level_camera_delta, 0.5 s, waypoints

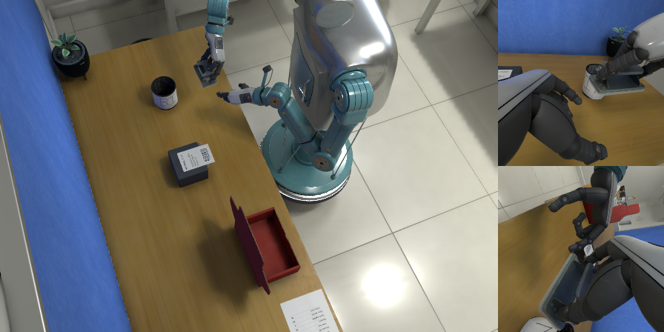R -67 1425 1047, -46 87 -19, 39 0 -92, 45, tips 14 9 126, 16 92 126, 6 45 62. L 18 1463 989, -32 66 68, 90 -1 44, 49, tips 15 -3 124, 15 -90 126, 6 -44 74. Base. Camera 1600, 5 90 42, 100 -6 0

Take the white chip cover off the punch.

R500547500500500500485t504538493i502456493m500501499 L482529493498502500501t500500500i500500500m500500500 B500500500
